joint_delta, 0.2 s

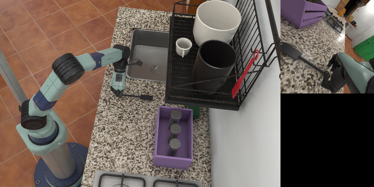R joints -62 35 35 92 -40 93 153, 134 443 27, 0 0 -100, 71 -71 0, 11, tips 18 28 106, 17 66 108, 6 43 74, -10 40 66, -21 39 60. Camera 824 -57 1329, -40 37 -84, 63 77 4

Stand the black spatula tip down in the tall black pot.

R497517492512492476514501t499500500i500501501m500500500r500500500l500500501
